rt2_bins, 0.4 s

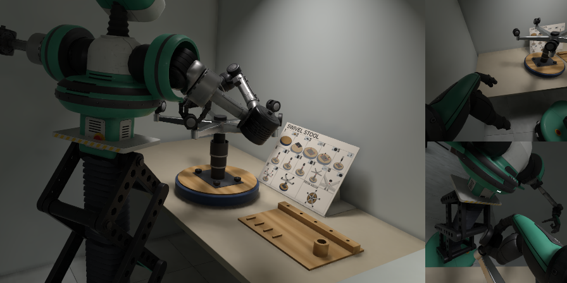R 275 -135 376, -27 16 -95, -60 74 30, 34, tips 21 24 124, 23 67 124, 7 80 126, -10 43 56, -22 41 51. L 372 521 375, -15 -46 -88, -95 30 1, 93, tips 15 7 124, 24 -101 125, 6 -101 125, -10 -40 66, -21 -39 59. Base. Camera -1067 -913 761, 85 44 -29, 47 -88 5

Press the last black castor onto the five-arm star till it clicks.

0 128 128 128 128 128 128 154 127 92 145 129 143 133 129 151 136 128 128 128 128 128 128 128 128 128 128 128 128 8 128 128 128 128 128 128 128 128 128 128 128 128 128 128 128 128 128 128
